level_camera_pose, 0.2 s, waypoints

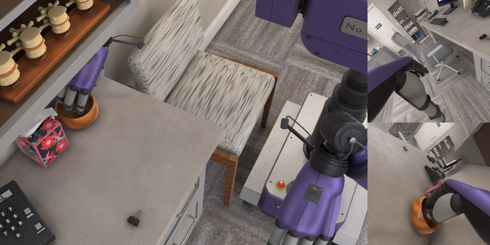R -365 1163 925, -35 93 -8, -29 -18 -94, 0, tips 26 73 217, 38 95 220, 6 89 218, -22 88 213, -48 92 191. L 278 1108 445, 0 100 0, 47 0 88, 168, tips 26 19 216, 37 -182 218, 7 -183 219, -22 -184 213, -49 -181 180. Camera 1214, 0 81 59, 100 0 0
R409791481465593492471482406000t500500500i500500500m500500500r500500500l500500500 L569777361500600500547500588168t500500500i500500500m500500500r500500500l500500500

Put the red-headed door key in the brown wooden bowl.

Rt500497500i500503499m500504500r500504500l500504500 L570777361500600500547500588168
